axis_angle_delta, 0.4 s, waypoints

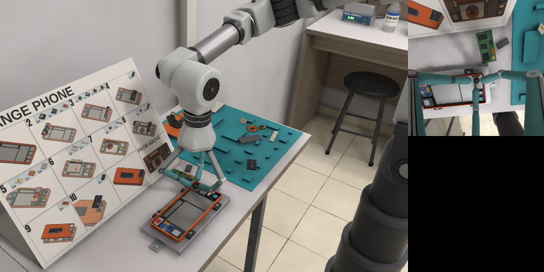R 408 131 14, 0 0 -100, -63 -77 0, 22, tips 0 -17 167, 15 8 167, -15 8 168. Base. Camera 50 680 626, 43 -70 -56, -84 -54 3

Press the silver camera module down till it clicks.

position: 0.0 0.0 0.2; gripper: 2.2; thumb: 0.0 0.0 0.1; index: 0.0 0.0 0.1; middle: 0.0 0.0 0.0
base: 0.0 0.0 0.0
